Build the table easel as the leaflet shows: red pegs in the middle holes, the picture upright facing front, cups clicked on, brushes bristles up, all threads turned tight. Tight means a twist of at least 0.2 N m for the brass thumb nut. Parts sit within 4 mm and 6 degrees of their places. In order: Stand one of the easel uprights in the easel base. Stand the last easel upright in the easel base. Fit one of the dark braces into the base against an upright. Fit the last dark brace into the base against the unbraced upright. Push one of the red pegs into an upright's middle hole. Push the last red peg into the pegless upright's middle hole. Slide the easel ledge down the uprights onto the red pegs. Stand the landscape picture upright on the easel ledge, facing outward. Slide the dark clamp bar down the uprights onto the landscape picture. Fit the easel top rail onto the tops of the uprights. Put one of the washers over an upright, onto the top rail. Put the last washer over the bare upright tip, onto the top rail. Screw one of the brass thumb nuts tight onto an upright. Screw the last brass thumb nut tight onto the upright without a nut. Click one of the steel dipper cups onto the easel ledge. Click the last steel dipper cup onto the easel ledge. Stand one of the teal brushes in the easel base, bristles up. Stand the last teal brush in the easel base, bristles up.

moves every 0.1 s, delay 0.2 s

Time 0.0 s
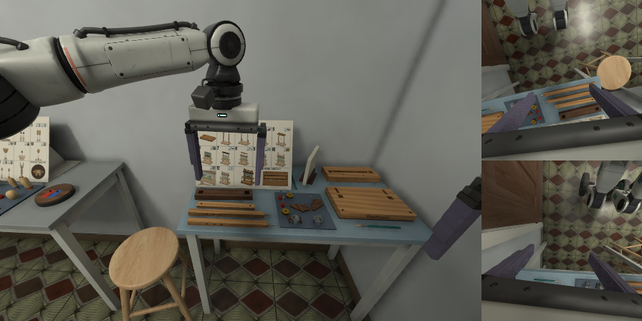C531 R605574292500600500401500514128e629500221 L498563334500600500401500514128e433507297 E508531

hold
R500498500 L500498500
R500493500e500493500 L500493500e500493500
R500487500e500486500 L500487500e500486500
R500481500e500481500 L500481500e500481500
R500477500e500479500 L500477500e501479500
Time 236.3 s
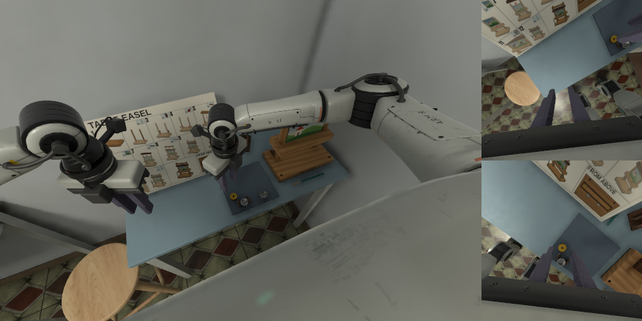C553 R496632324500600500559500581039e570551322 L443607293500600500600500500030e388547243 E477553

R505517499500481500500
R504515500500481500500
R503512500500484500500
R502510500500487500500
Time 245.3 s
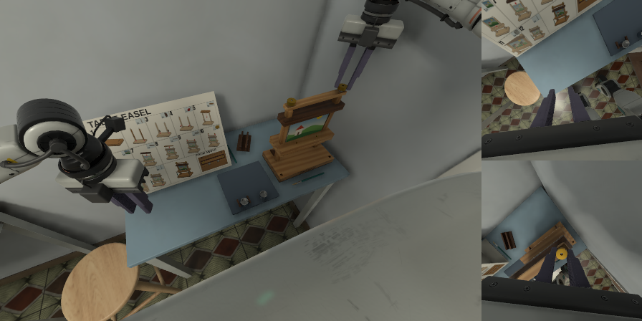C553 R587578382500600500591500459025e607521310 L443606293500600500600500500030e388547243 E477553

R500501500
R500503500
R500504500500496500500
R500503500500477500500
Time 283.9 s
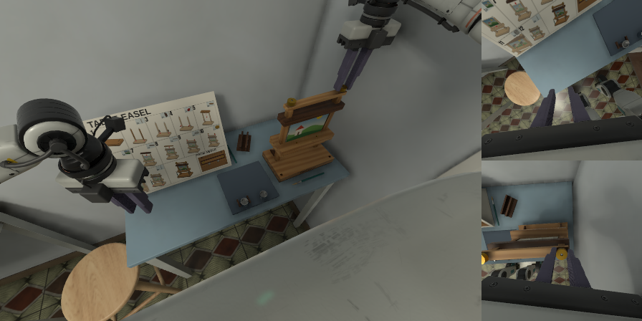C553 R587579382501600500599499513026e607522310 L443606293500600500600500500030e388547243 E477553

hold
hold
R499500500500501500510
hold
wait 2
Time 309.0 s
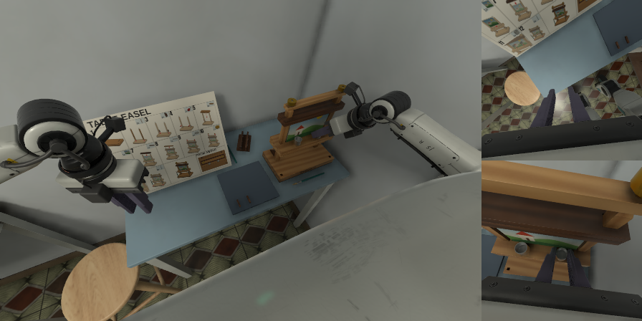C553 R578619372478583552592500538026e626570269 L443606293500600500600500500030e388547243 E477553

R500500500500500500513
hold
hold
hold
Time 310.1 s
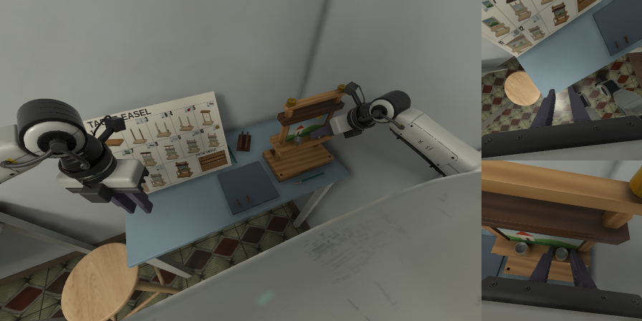C553 R578619372478583552592500538039e625571270 L443606293500600500600500500030e388547243 E477553

R503489493
R506479486
R505479486497505501500
R503484490493510503500
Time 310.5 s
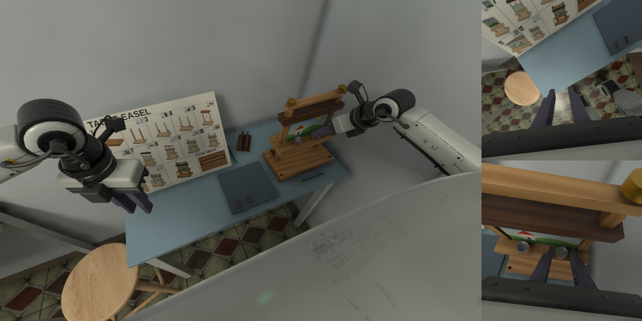C553 R579616370478583552592500538039e626570269 L443606293500600500600500500030e388547243 E477553

R503487492491513504500
R502488492491515503497
R501490491491516503500
R501492490491517503500
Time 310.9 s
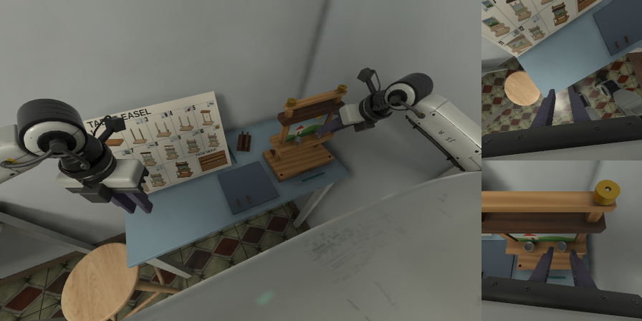C553 R581609365482587546597508523039e628567269 L443606293500600500600500500030e388547243 E477553

R500495490491517502500
R499498489492516502490
R499502489493516501500
R499505490493517501496
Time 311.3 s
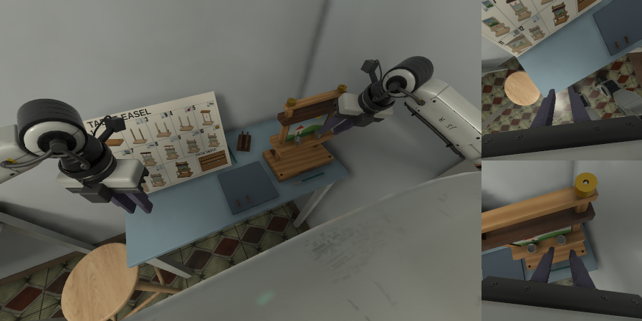C553 R581606361490592538599513495028e628564274 L443606293500600500600500500030e388547243 E477553

R499509490493518500500
R498513490494518500497
R498516490495517500500
R498519490495517499500
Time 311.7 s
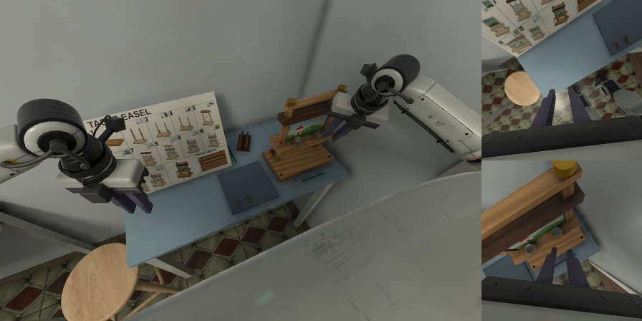C553 R580608356497595531595512471023e626563278 L443606293500600500600500500030e388547243 E477553

R498523490496518498500e488517504
R498526490497518498500
R498530490497518497500e489515502
R498532491498518497500e491509504
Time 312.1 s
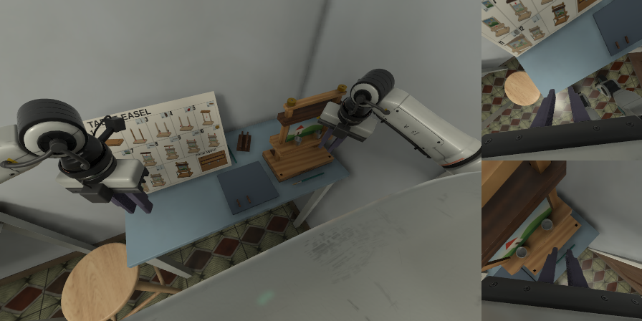C553 R579618351507597523582507443020e622568280 L443606293500600500600500500030e388547243 E477553

R499533492499518496500e491511502
R500532492500518496500e490511503
R500530493501518496500e491506505
R500528495501518496500e492503508
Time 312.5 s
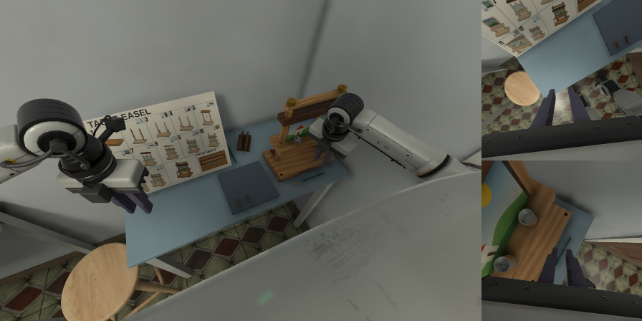C553 R578633347518597516563502422020e618574281 L443606293500600500600500500030e388547243 E477553

R501523497502516496500e492502509
R501518499502513496500e493502507
R500509499502507498500
R500502499501502499500
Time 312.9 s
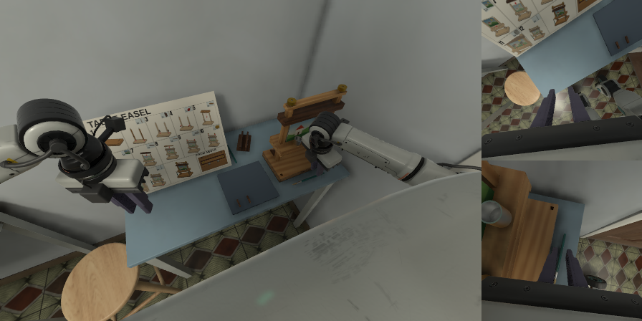C553 R579644346528595512540500409020e614576284 L443606293500600500600500500030e388547243 E477553

R500500500
hold
R500501500
R500509500
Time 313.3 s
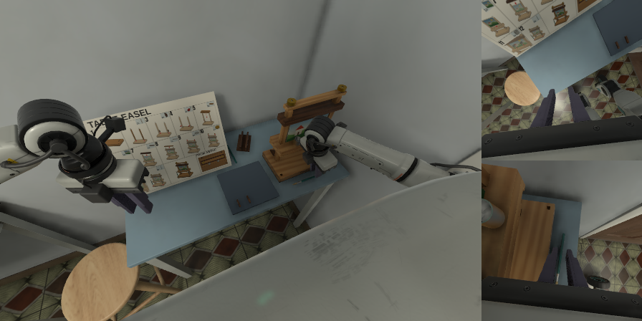C553 R579646345531594512537500407020e612577285 L443606293500600500600500500030e388547243 E477553

R501517500
R501519500
R500517500
R499510500500499501500
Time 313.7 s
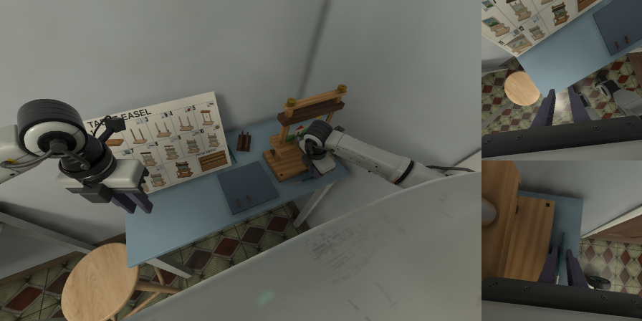C553 R579651345530594512537500407020e612578285 L443606293500600500600500500030e388547243 E477553

R500503500
R501500500500500500500
R500500500500500500480
R500500500500500500500
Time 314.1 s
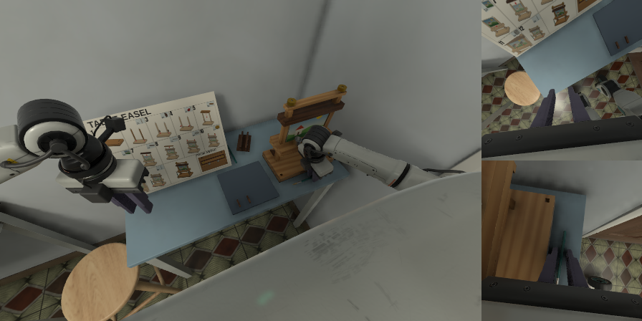C553 R579654346530595512537500407020e611580284 L443606293500600500600500500030e388547243 E477553

hold
hold
hold
hold
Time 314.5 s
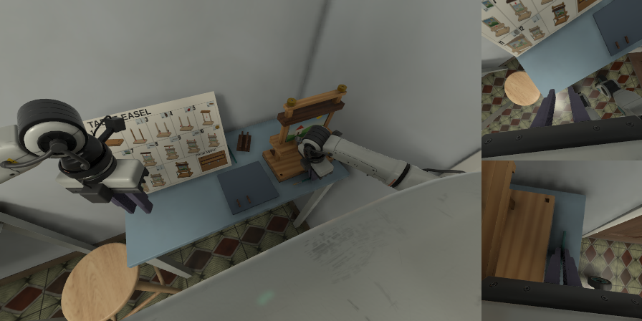C553 R579654345530595512537500407007e611580284 L443606293500600500600500500030e388547243 E477553

R500488500
R500476501501502502500
R499478501503506506500
R498487501505509510500
R499489502506511513500
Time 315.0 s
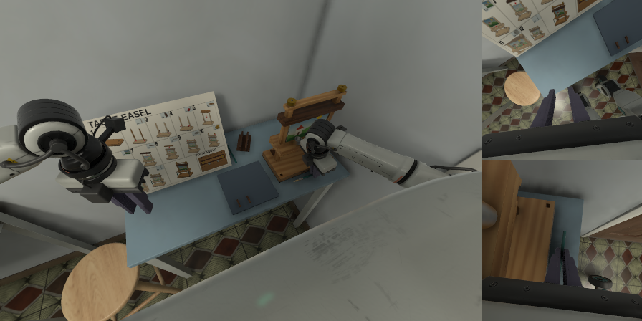C553 R579648346528595513535503406007e613578284 L443606293500600500600500500030e388547243 E477553

R500488503507511514500
R500487504507511513500
R501486505507511513500
R502485505506511514500
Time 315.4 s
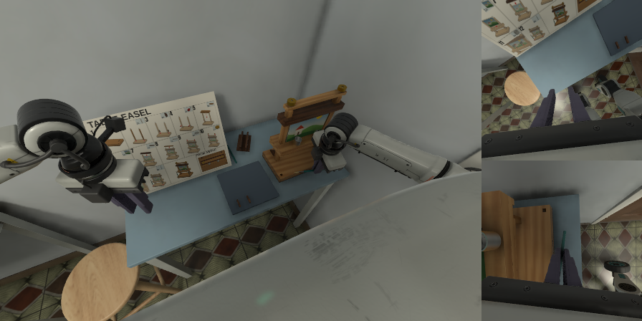C553 R578642347512597520517517403007e620573279 L443606293500600500600500500030e388547243 E477553

R504484505506511514500
R504484506507512513500
R504484507507512513500
R505483507507511513500
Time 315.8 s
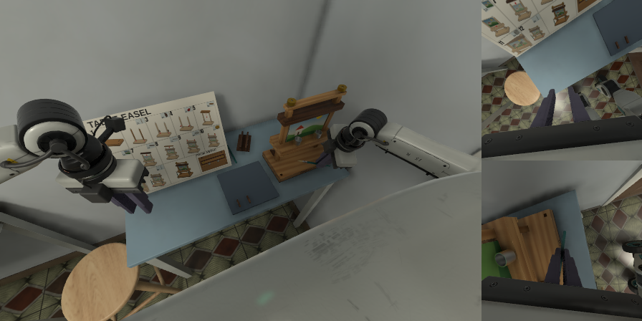C553 R580635349495596529495529404007e628566271 L443606293500600500600500500030e388547243 E477553

R507483507507511513500
R507482507507512513500
R507482508507512513500
R508482508507511513500
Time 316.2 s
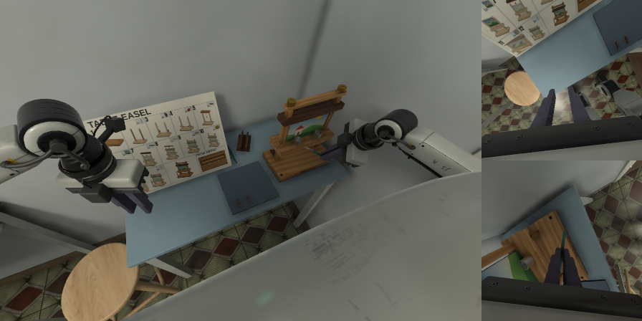C553 R582628352482589541472535411007e629569259 L443606293500600500600500500030e388547243 E477553

R508483508507511513500
R508483508507511513500
R508483508507511513500
R509484508507512513500
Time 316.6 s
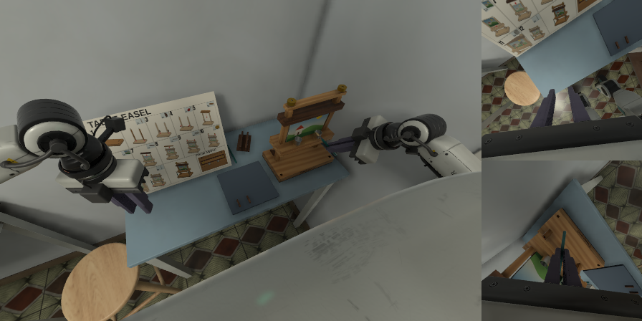C553 R586620356473580554449536422007e626576249 L443606293500600500600500500030e388547243 E477553

R509485508507512513500
R508486508507511513500
R508487508507511513500
R508488508507512513500
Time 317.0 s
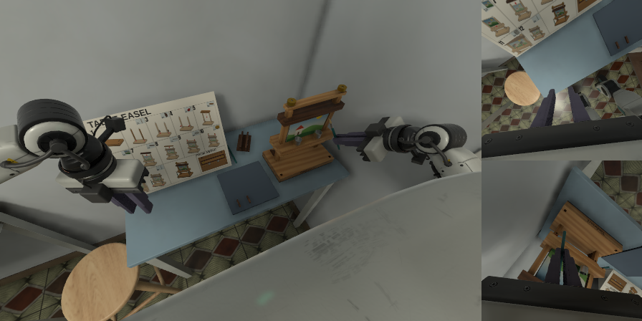C553 R590612359469567567429532437007e621582241 L443606293500600500600500500030e388547243 E477553

R509490507507512513500
R508492507507511513500
R508495506507511513500e482513490
R508497506507512513500
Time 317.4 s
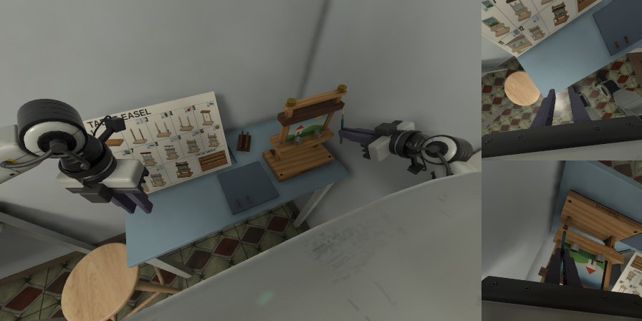C553 R593608362470555578416523451007e613589236 L443606293500600500600500500030e388547243 E477553

R507499506507512513500
R507506505507511513500
R508516505506509511500
R507532504503506506500
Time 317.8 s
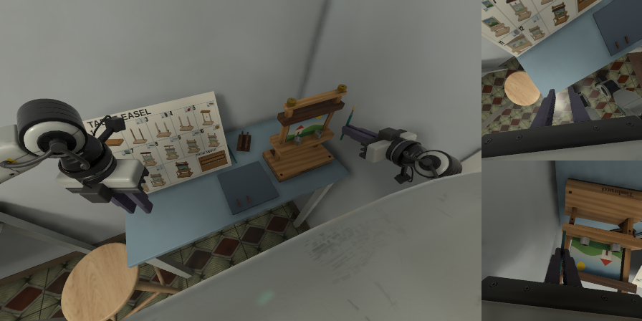C553 R597606365476538589404507471007e604595232 L443606293500600500600500500030e388547243 E477553

R505546503501502502500
R502548502
R501542500
R501524499
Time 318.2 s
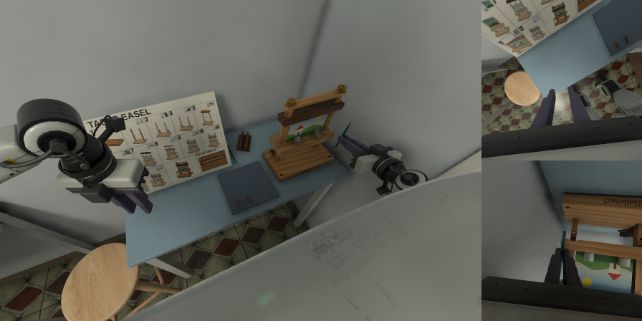C553 R600622367479532592402500478007e596600231 L443606293500600500600500500030e388547243 E477553

hold
R500501500
hold
R500501500
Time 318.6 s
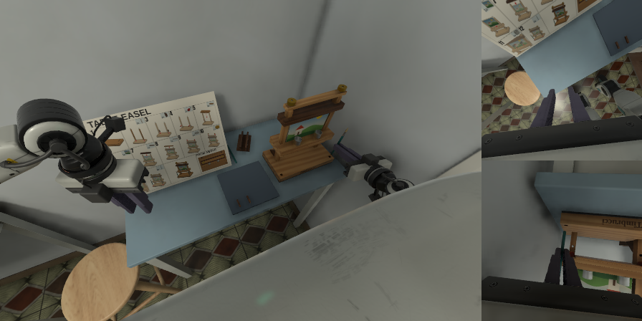C553 R600631367479532592402500478007e593601232 L443606293500600500600500500030e388547243 E477553

R500503500499500500500
R499506500498500499500
R499508500
R500507500499500500500
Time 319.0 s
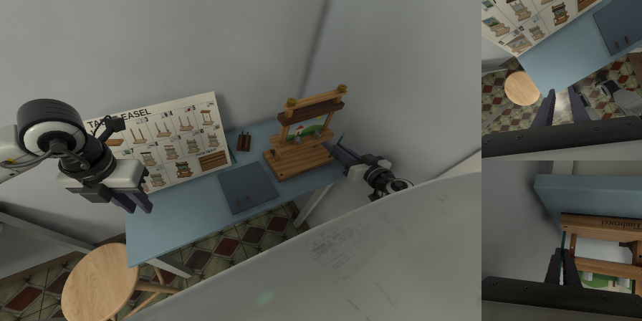C553 R600632367479533592402500478007e593601233 L443606293500600500600500500030e388547243 E477553

R500507500
R500506500
hold
R500504499
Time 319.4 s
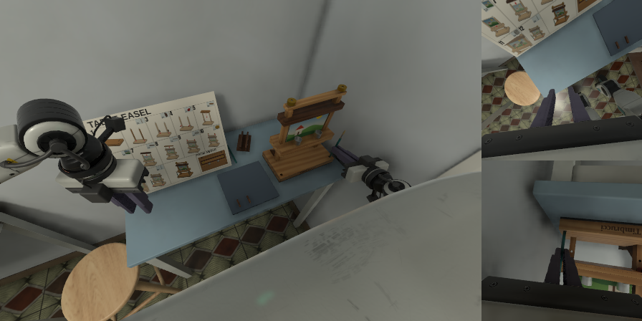C553 R599635367479534592402500478007e593601233 L443606293500600500600500500030e388547243 E477553

hold
hold
R500505499
R500510499
R500512500
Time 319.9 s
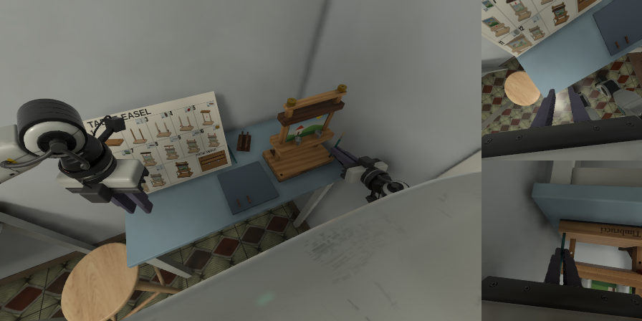C553 R599636367479534592402500478007e593602233 L443606293500600500600500500030e388547243 E477553

R500511500500500500515
R500507500
hold
hold
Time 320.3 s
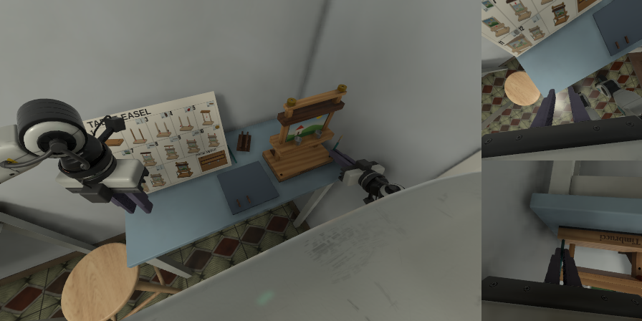C553 R599641367479534592402500478007e591603235 L443606293500600500600500500030e388547243 E477553

hold
hold
hold
hold
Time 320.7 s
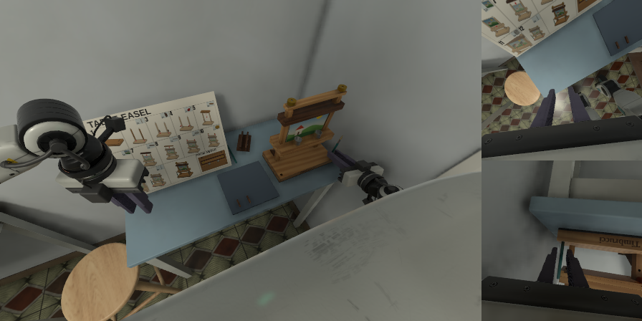C553 R599641367479534592402500478022e591603235 L443606293500600500600500500030e388547243 E477553

hold
hold
hold
R501499498
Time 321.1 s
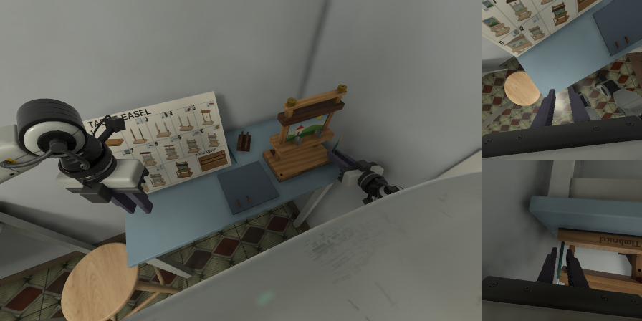C553 R599641367479534592402500478022e591603235 L443606293500600500600500500030e388547243 E477553

R503495488
R503492478500499499500
R495491479500495497500
R483491485500490495500
